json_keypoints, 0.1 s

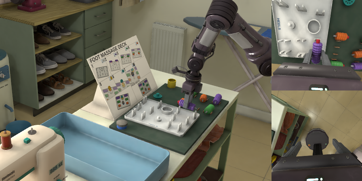R 375 -21 136, 0 0 -100, 0 -100 0, 110. L 251 479 80, 5 7 -100, 83 -56 0, 30. Base. Camera -1269 884 897, 89 -10 -44, -9 -100 5
{"right": {"points": [374.8, -21.0, 256.0, 374.6, 43.7, 135.8, 374.6, -86.3, 136.1]}, "left": {"points": [245.4, 470.6, 199.7, 271.4, 464.9, 80.1, 230.1, 493.2, 80.2]}, "base": [0.0, 0.0, 0.000]}

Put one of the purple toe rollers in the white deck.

{"right": {"points": [375.0, -21.2, 255.9, 374.9, 43.7, 135.8, 374.9, -86.3, 136.0]}, "left": {"points": [246.1, 469.2, 192.7, 269.1, 467.1, 73.2, 234.7, 489.8, 73.2]}, "base": [0.1, -0.1, 0.000]}
